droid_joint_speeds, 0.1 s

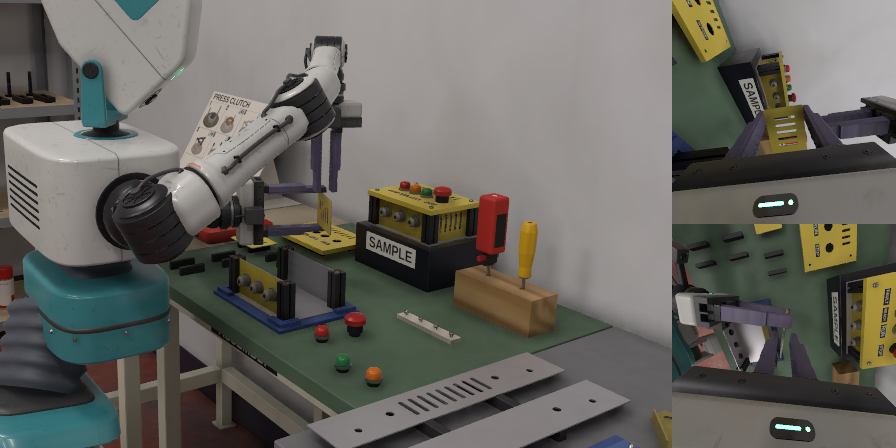R joints 118 -5 -99 46 -62 101 -20, 517 28 208, 0 0 -100, 95 -30 0, 21. L joints 78 42 -102 135 -23 -78 8, 524 58 155, 95 -30 -1, 0 0 100, 69. Torso joints 286. Base. Camera -399 -1337 598, 55 79 -27, 83 -56 3

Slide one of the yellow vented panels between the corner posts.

[-0.08, 0.03, 0.00, 0.05, 0.00, -0.06, 0.02, 0.83, 0.00, 0.00, 0.00, 0.00, 0.00, 0.00, 0.00, 0.54, -0.001, 0.000, 0.000, 0.00]
